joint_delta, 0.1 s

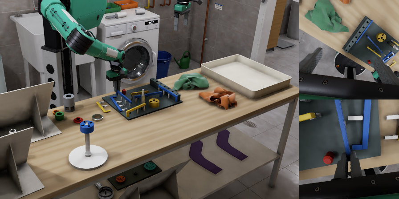R joints 79 29 -122 117 -118 62 124, 403 -106 56, 0 1 -100, -45 -89 -1, 7. L joints 98 31 -86 85 96 -98 55, 653 150 416, 0 0 -100, 0 -100 0, 110. Torso joints 761. Base. Camera 1459 -1650 1017, -42 77 -48, 87 50 4

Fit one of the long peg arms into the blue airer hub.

R503501502502504502499494 B500500500
